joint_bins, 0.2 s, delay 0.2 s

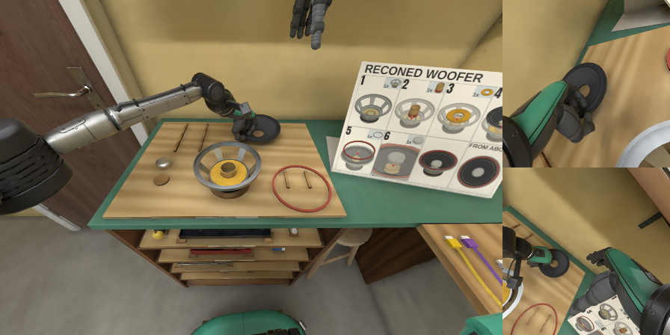R joints 124 40 -73 88 -101 97 -134, 565 -159 326, 0 0 -100, 100 0 0, 96, tips 15 -12 123, 21 106 124, 4 106 125, -13 107 122, -28 104 102. L joints 96 17 -85 69 81 -52 5, 644 -51 36, 3 -3 -100, -67 74 -4, 4, tips 18 -32 107, 18 -59 108, 6 -43 65, -10 -41 57, -21 -40 53. Torso joints 191. Camera 170 -10 378, 69 -9 -72, -11 -99 2

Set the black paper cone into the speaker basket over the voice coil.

128 128 128 128 128 128 128 255 128 128 128 128 128 128 128 128 128 128 128 128 128 128 128 132 137 131 143 129 122 132 0 128 128 128 128 128 128 128 128 128 128 128 128 128 128 128 128
